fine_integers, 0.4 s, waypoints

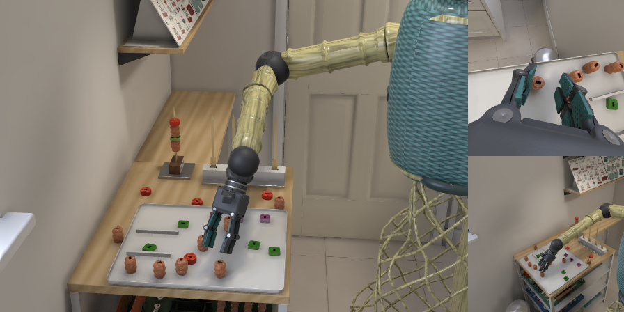R 604 364 100, 18 53 -83, 95 -30 1, 46. Base. Camera 213 1756 1049, 22 -88 -43, -97 -24 0
60399,36417,10001,-21923,-16099,-6833,4613,0,0,0

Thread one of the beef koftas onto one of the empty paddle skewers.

59856,38190,9809,-21582,-15475,-7416,4615,-1,-1,1
